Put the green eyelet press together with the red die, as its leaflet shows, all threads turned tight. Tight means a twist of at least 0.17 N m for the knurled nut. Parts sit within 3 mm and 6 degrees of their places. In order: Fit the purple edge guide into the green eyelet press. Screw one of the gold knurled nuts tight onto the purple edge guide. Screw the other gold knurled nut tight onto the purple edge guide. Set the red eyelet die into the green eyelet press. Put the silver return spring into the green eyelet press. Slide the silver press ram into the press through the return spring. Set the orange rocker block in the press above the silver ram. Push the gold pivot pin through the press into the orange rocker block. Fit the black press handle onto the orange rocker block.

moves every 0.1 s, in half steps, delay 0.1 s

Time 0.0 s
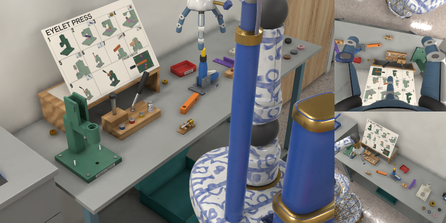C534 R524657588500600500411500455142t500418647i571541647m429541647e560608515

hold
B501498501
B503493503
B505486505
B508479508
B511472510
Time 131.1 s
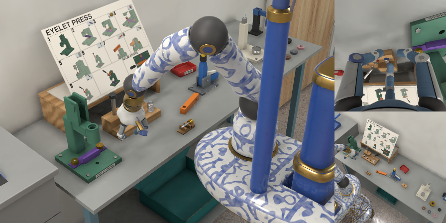C534 R462736569482592535402482497036t500474646i522513647m477513647e524624515

R520500540509554537500
R520498540506552540500
R520498540503550544500
R520500538498546547500
R518502538496542548500
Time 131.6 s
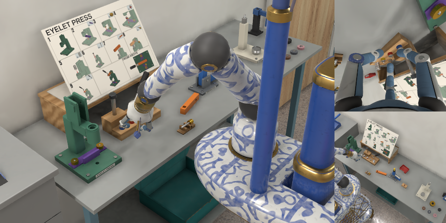C534 R467736580472580553427447543036t500474646i522513647m477513647e524629504

R512508540494534542500
R503516539495526534500
R495522535495516521500
R490524527497508510500
R491518516499502504500
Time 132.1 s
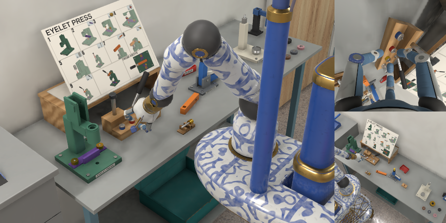C534 R469739590463573557458432560036t500474646i522513647m477513647e520626515

R494512508
R498506505
hold
hold
hold
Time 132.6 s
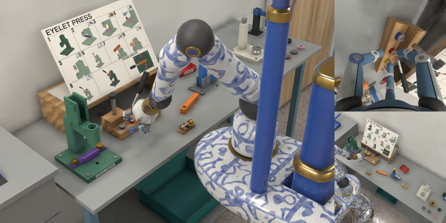C534 R467742592462573557459431560036t500474646i522513647m477513647e516627520

hold
Rt500508502
Rt500516496
Rt500522488
Rt500522487
Rt500520485
Rt500516487
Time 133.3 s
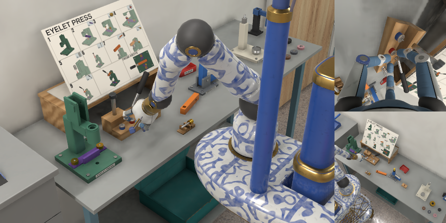C534 R467742592462573557459432560021t500496637i522513647m477513647e516627520

Rt500514487
Rt500512489
Rt500511485
Rt500512486
Rt500507490
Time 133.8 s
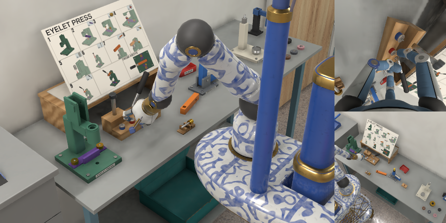C534 R467742592462573557459432560030t500518620i522513647m477513647e516627520

Rt500504493
hold
R496504508t500501496
R494512519t500500496
R489522529
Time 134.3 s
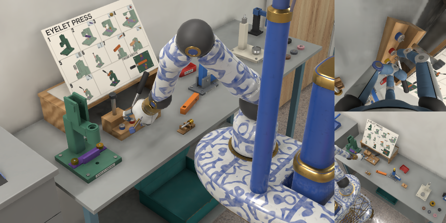C534 R467742592462573557459432560036t500527605i522513647m477513647e515628520

R486528532t500500496
R488526525t500500497
R491516516501500502500
R496508506
Rt500501501
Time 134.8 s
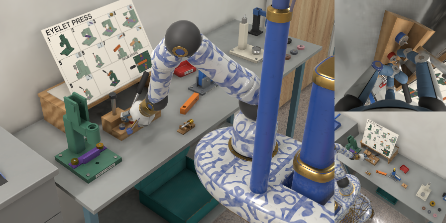C534 R464748599462573557459431560037t500527599i522513647m477513647e508632528

hold
Rt500501502
Rt500500502i494497501m506497501
Rt500500502
Ri494497501m506497501
Ri493496499m507496499
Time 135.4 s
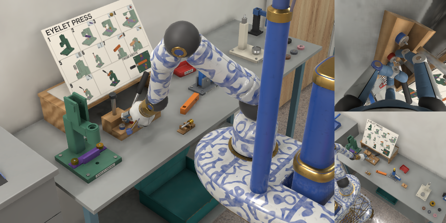C534 R464748599462573557460431560031t500528602i518511648m482511648e508632528

Ri493496499m508495498
Ri493496499m509495498
Ri492496499
Ri491496498m510496497
hold
Ri491497497
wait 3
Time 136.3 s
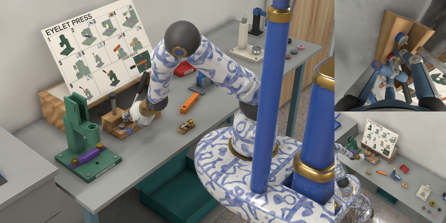C534 R464748599462572557460431560027t500528603i517508650m484508649e508632528

Re502494518
R498502501e507486538
Re509482550
R500500500e510482554
Re512484557
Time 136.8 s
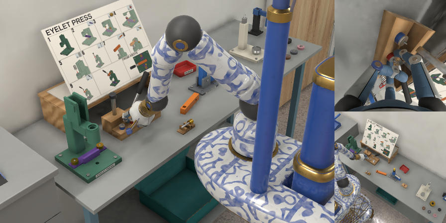C534 R464748599462572558460431560027t500528603i517508650m484508649e509630534

R500498500e512486547
R500492500e512490523
R500484500e517488505
R500474500
R501464496
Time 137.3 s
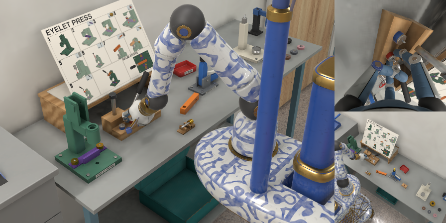C534 R464747599462573557460431560026t500528603i517507650m484506649e512626542

R500454483
R499456460
R498464433500498500500
R495474408
R493488390
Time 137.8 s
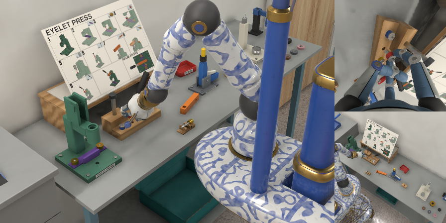C534 R464737591462573557459431560026t500528603i517507650m485506649e522620534

R489502379
R486512376499500498500
R482516377
R477518379498498501500
R465518383
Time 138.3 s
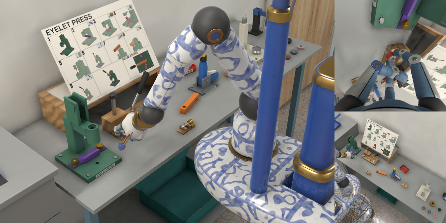C534 R461737561462573557459431560026t500528603i517507650m485506649e526621521

R451518396
R441520421
R434520455497498499500
R437520490e463534490
R448520520
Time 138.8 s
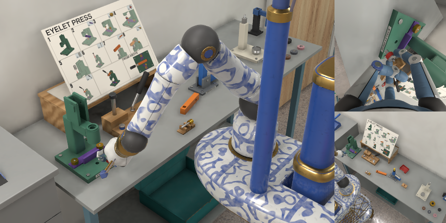C534 R448742537462573557458432560026t500528603i517507650m485506649e518629512

R463516532
R474512535
R483506525
R491502516
R494500508
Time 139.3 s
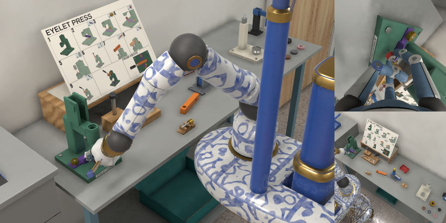C534 R439746543462574556458432560026t500528603i517507650m485506649e511634513

R499500503501500502500
hold
hold
hold
hold
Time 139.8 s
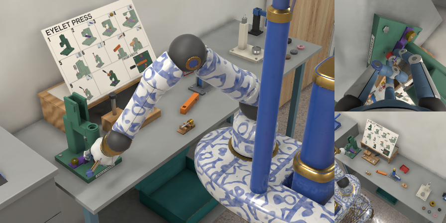C534 R438747544461573556458432560026t500528603i517507650m485506649e511635513

hold
R501498502
R500496506497500499500
R501494510497500497500
R501498510497500497500
R502504506
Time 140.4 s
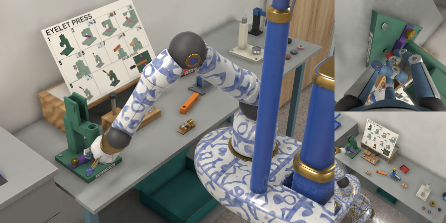C534 R438746546462574555457433561026t500528603i517507650m485506649e511634515

R501508502
R500510500
R500510500
R500510500
R500508500
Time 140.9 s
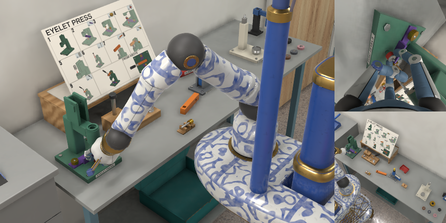C534 R438748546462575554457434561026t500528603i517507650m485506649e510635515

R500508500
R500510500
R500510500
R500508500
hold
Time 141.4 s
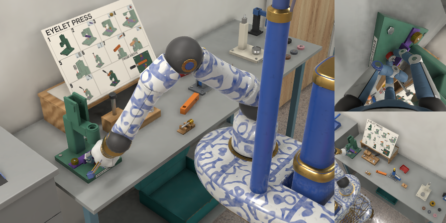C534 R438751546462575555457434561026t500528603i517507650m485506649e508636514

hold
Ri506504500m493504500
Rm494503500
Ri506503499m494503499
Ri505503499m494504499
Ri501502499m497504499
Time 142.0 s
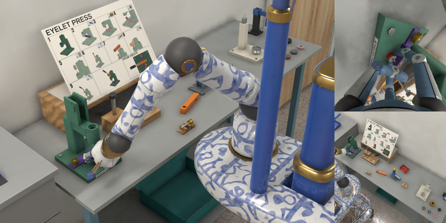C534 R438751546462575554457434561034t500528603i523510649m479509648e508637514

Ri500502498
hold
hold
Rm500501499
Ri500501500
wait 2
R504496494
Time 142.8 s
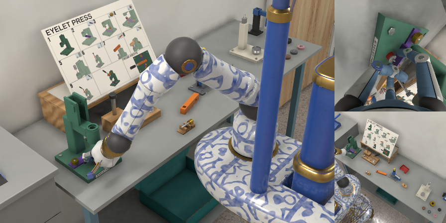C534 R438751546462575554457434561038t500528603i523513647m477513647e508637514

R511490488
R519476474
R527462463
R535442449
R540430444e556454504
